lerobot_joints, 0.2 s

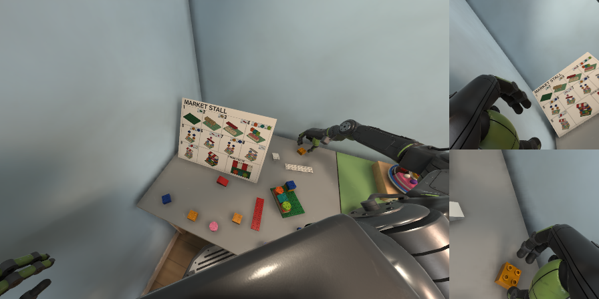R joints 16 79 -38 70 113 -35 -41, 431 -579 50, 0 2 -100, 99 16 1, 42, tips 15 18 124, 24 75 126, 6 75 125, -10 40 66, -22 39 60. L joints 54 133 -110 135 23 58 29, 198 301 271, 55 -54 -64, -45 46 -77, 42, tips 15 -18 124, 24 -76 126, 6 -75 125, -10 -40 66, -21 -39 59. Torso joints 413. Base. Head -19 51. Camera 92 -26 637, 60 -20 -77, -32 -95 0
{"right_j1.pos": 15.9, "right_j2.pos": 78.6, "right_j3.pos": -37.5, "right_j4.pos": 69.7, "right_j5.pos": 113.2, "right_j6.pos": -34.7, "right_j7.pos": -41.0, "right_grip.pos": 44, "right_thumb_x.pos": 15.1, "right_thumb_y.pos": 18.3, "right_thumb_z.pos": 124.3, "right_index_x.pos": 24.1, "right_index_y.pos": 75.1, "right_index_z.pos": 125.8, "right_middle_x.pos": 5.8, "right_middle_y.pos": 75.3, "right_middle_z.pos": 125.4, "right_ring_x.pos": -10.1, "right_ring_y.pos": 40.2, "right_ring_z.pos": 65.9, "right_little_x.pos": -21.6, "right_little_y.pos": 38.6, "right_little_z.pos": 59.8, "left_j1.pos": 54.4, "left_j2.pos": 133.0, "left_j3.pos": -110.4, "left_j4.pos": 134.7, "left_j5.pos": 23.2, "left_j6.pos": 57.9, "left_j7.pos": 28.6, "left_grip.pos": 44, "left_thumb_x.pos": 14.7, "left_thumb_y.pos": -18.0, "left_thumb_z.pos": 124.2, "left_index_x.pos": 23.7, "left_index_y.pos": -75.6, "left_index_z.pos": 125.5, "left_middle_x.pos": 6.2, "left_middle_y.pos": -75.4, "left_middle_z.pos": 125.3, "left_ring_x.pos": -9.5, "left_ring_y.pos": -39.9, "left_ring_z.pos": 66.1, "left_little_x.pos": -21.1, "left_little_y.pos": -39.2, "left_little_z.pos": 59.3, "t1.pos": 412.8, "forward.pos": 0.0, "left.pos": 0.0, "turn_left.pos": 0.0, "pan.pos": -18.9, "tilt.pos": 50.7}

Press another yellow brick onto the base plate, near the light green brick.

{"right_j1.pos": 15.5, "right_j2.pos": 79.0, "right_j3.pos": -37.6, "right_j4.pos": 70.2, "right_j5.pos": 113.1, "right_j6.pos": -33.7, "right_j7.pos": -40.9, "right_grip.pos": 44, "right_thumb_x.pos": 15.0, "right_thumb_y.pos": 18.4, "right_thumb_z.pos": 124.3, "right_index_x.pos": 24.0, "right_index_y.pos": 75.7, "right_index_z.pos": 125.8, "right_middle_x.pos": 5.8, "right_middle_y.pos": 75.9, "right_middle_z.pos": 125.3, "right_ring_x.pos": -10.2, "right_ring_y.pos": 40.3, "right_ring_z.pos": 65.5, "right_little_x.pos": -21.1, "right_little_y.pos": 39.1, "right_little_z.pos": 59.5, "left_j1.pos": 54.4, "left_j2.pos": 133.0, "left_j3.pos": -110.4, "left_j4.pos": 134.7, "left_j5.pos": 23.2, "left_j6.pos": 57.9, "left_j7.pos": 28.6, "left_grip.pos": 44, "left_thumb_x.pos": 14.7, "left_thumb_y.pos": -18.1, "left_thumb_z.pos": 124.2, "left_index_x.pos": 24.2, "left_index_y.pos": -76.3, "left_index_z.pos": 125.5, "left_middle_x.pos": 6.1, "left_middle_y.pos": -75.2, "left_middle_z.pos": 125.3, "left_ring_x.pos": -9.5, "left_ring_y.pos": -39.9, "left_ring_z.pos": 66.3, "left_little_x.pos": -20.8, "left_little_y.pos": -39.3, "left_little_z.pos": 58.4, "t1.pos": 412.8, "forward.pos": -0.2, "left.pos": 0.0, "turn_left.pos": 0.0, "pan.pos": -18.9, "tilt.pos": 50.7}
